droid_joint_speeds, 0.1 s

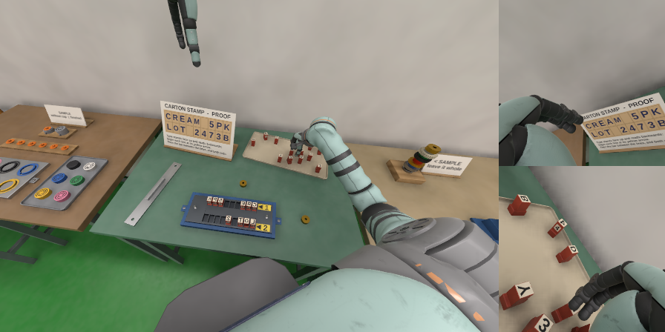R joints 14 41 5 108 58 -101 58, 477 -413 77, 0 0 -100, 96 -29 0, 26, tips 13 20 104, 20 58 105, 5 59 105. L joints 143 31 -96 77 -101 93 -134, 462 -73 471, 0 0 -100, -100 0 0, 81, tips 13 10 103, 20 -89 104, 5 -89 105. Torso joints 297. Base. Head -23 47. Camera 103 -33 571, 58 -26 -77, -39 -92 3

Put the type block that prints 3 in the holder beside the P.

[-0.01, -0.04, -0.05, -0.04, -0.09, 0.08, -0.02, 0.68, 0.000, 0.000, 0.000, 0.000, 0.000, 0.000, 0.000, 0.000, 0.000, 0.00, 0.01, 0.00, 0.01, 0.00, 0.00, 0.01, 0.00, 0.000, 0.000, 0.000, 0.000, 0.000, 0.000, 0.000, 0.000, 0.000, 0.000, 0.000, 0.000, 0.00, 0.00, 0.00]
